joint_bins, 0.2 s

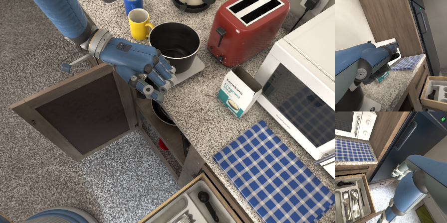R joints 137 5 65 104 94 64 -84, 591 111 699, 0 0 -100, 100 0 0, 154, tips 26 -17 196, 37 167 199, 7 168 200, -22 168 194. L joints 142 35 -55 117 -79 83 31, 497 633 546, 52 -29 -80, -83 3 -55, 0, tips 106 -153 126, 40 -84 126, 9 -84 126, -21 -76 120. Torso joints 321. Camera 571 256 1237, -4 43 -90, 99 15 3

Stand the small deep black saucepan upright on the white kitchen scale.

128 128 128 128 128 128 128 255 128 128 128 128 128 128 128 128 128 128 128 128 124 132 132 127 129 128 125 1 128 128 128 128 128 128 128 128 128 128 128 128 128
